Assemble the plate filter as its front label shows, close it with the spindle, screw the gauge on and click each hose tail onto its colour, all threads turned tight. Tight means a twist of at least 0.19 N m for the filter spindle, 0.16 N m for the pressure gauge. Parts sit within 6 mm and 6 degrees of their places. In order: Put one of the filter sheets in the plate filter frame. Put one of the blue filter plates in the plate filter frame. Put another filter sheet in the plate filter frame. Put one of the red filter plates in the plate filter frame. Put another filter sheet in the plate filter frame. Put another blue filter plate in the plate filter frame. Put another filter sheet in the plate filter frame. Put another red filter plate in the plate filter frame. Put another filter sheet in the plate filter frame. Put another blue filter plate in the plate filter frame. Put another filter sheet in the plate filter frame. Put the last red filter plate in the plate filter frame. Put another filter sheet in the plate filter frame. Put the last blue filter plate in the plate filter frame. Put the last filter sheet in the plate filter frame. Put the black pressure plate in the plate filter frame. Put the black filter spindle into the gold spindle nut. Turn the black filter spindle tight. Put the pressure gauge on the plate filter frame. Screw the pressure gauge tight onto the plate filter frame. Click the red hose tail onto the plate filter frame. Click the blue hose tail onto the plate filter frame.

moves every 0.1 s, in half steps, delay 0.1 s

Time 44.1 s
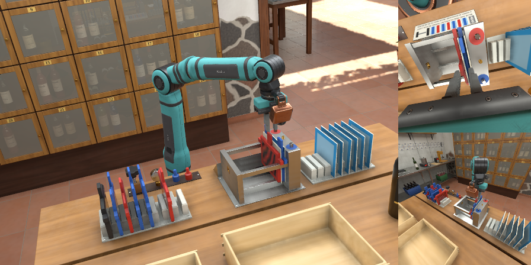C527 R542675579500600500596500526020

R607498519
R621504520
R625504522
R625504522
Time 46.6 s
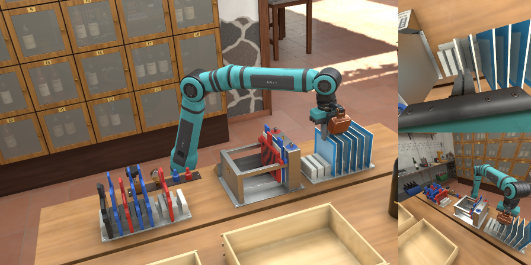C527 R594695587500600500596500527002

R497412503
R495386503
R496374501
R487370501499500498500
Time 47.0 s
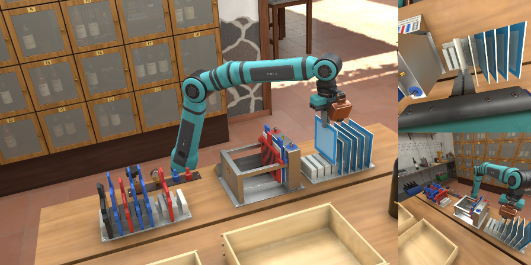C527 R594680587500600500596500527002

R477370500497500495500
R461374498496500493500
R448380494492500490500
R432390490492500490500
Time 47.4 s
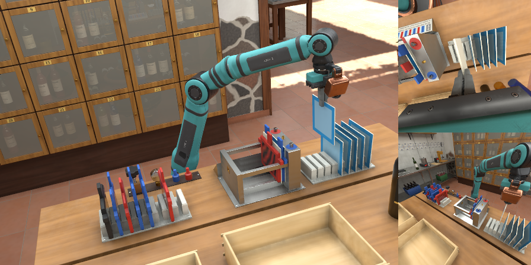C527 R590657586503600498596498526002

R416404488492500490500
R401428483
R385454481
R375476480499500502500
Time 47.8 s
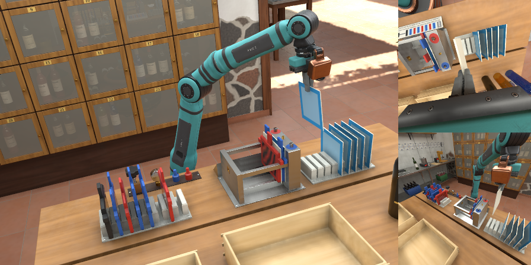C527 R578643584508600495596493527002

R369490479501500504500
R369496479
R369498479500500506500
R371498479500500506500
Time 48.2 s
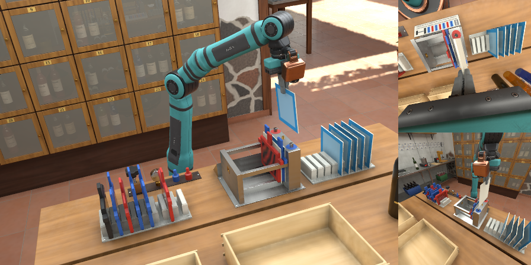C527 R556640580507600495596494527002

R373498480502500507500
R385502481503500505500
R405510484502500507500
R438530493500500506500
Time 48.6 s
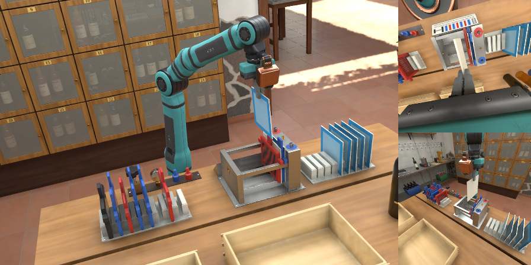C527 R531641575504600497596497527002

R473552501502500509500
R502574507502500509500
R525590509501500511500
R528586510501500511500
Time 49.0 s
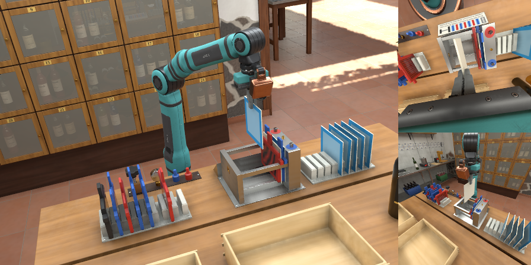C527 R527651575498600498596502526002

R526568511
R514542508501500504500
hold
R499504504
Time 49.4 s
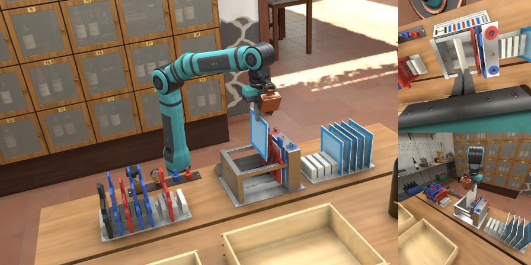C527 R531663576494600499596506527002

hold
hold
R501512502
R505530504499500498500
R505552504
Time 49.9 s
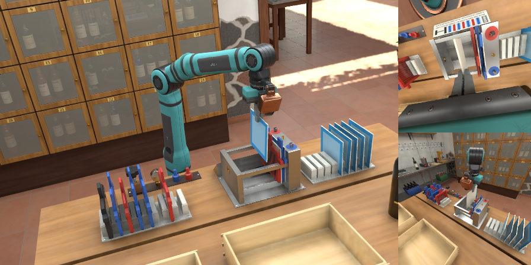C527 R531664576494600499596506527002

R503566505
R499582502
R499590502
R498580501
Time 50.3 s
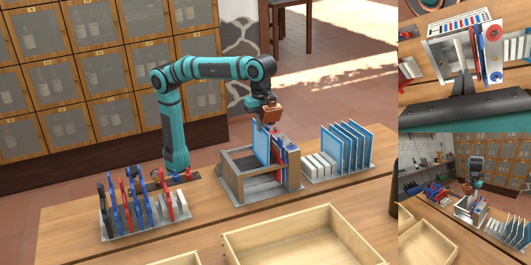C527 R532675576494600498596506527002

R497562503
R497542503
R498530501
R498516501
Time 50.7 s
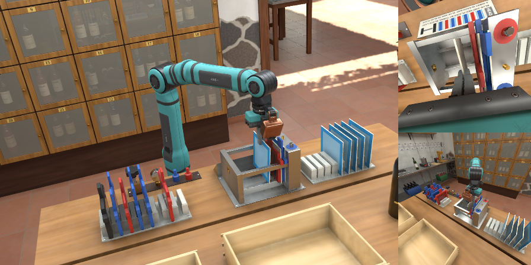C527 R532688576495600498596506527002

hold
hold
R498498501
hold
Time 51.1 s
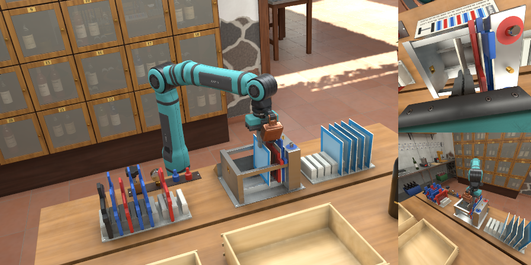C527 R532690576495600498596506527002

R498498501500500500518
hold
hold
hold
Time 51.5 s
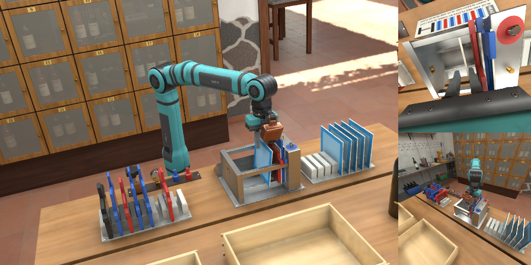C527 R532691576495600499596506527020

R499494502
R499478502
R499456502
R497436503
R489428501
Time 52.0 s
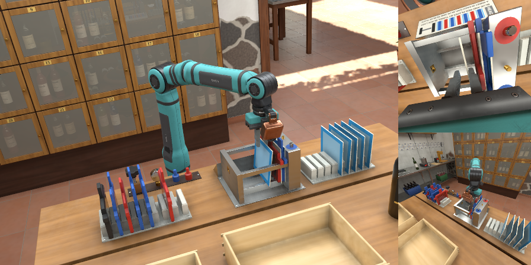C527 R533689576495600498596506527020

R468442497
R441460490
R409478483
R387488480501500498500
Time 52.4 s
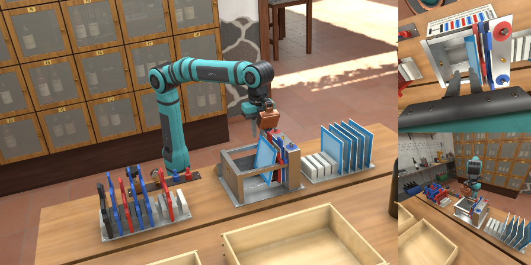C527 R528677575495600498596506527020

R373492478
R370492477
R370492477500500500500
R371492477501500498500
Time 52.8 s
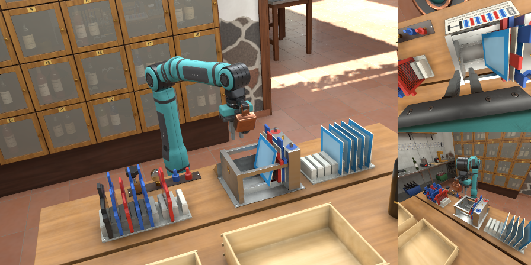C527 R507676571496600499596504527020

R370494477
R370492477
R370492475
R372492475500500500500
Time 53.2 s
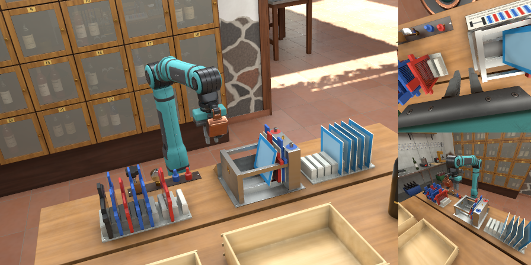C527 R484675567498600500596502526020

R370494475
R370494475
R370494475500500500500
R370492475
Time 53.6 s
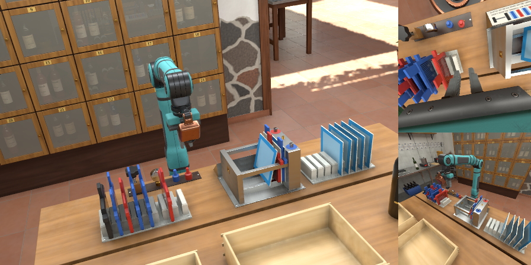C527 R461674562498600500596502526020

R370492475500500500500
R372492476498500499500
R378496477
R388504478500500500500
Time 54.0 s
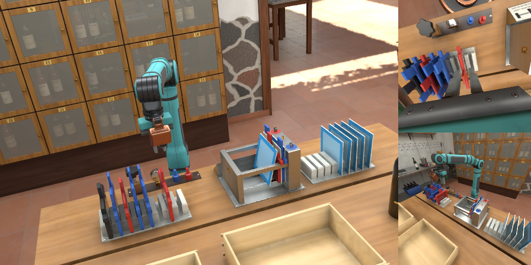C527 R438673557500600500597500526020

R412524482
R437546487
R468568496
R488578499
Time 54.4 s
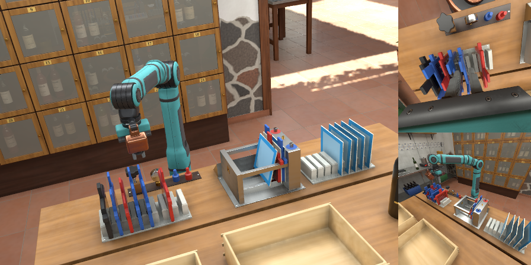C527 R421676554500600500597500526020

R499568502
R501550502
R501528502
hold
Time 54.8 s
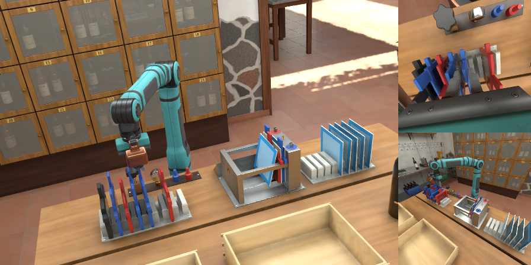C527 R420689554500600500597500526020

hold
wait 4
R502498501
hold
hold
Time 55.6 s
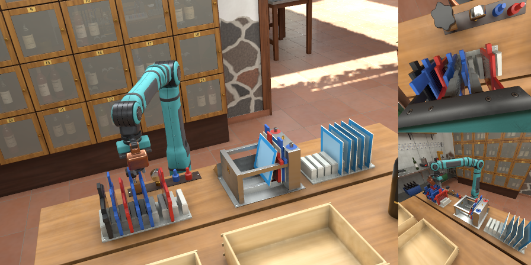C527 R420691554500600500597500526020

R501498502
hold
hold
R501496502501500498480
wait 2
